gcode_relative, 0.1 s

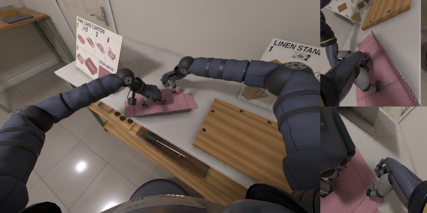R 628 -88 11, -6 -4 -100, 84 54 -7, 24, tips 17 20 106, 16 74 107, 6 43 74, -10 40 66, -22 39 59. L 521 -2 9, 8 0 -100, -8 100 -1, 41, tips 15 -8 116, 15 -85 118, 6 -44 74, -10 -41 66, -22 -39 60. Base. Head -4 53. Camera 119 -3 517, 61 -4 -79, -7 -100 0

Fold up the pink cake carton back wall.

T1 G91 G1 X-0.3 Y0.0 Z-2.1 A0.0 B0.0 C0.0 S23.9
T2 G91 G1 X0.0 Y0.0 Z0.0 A0.0 B0.0 C0.0 S26.2
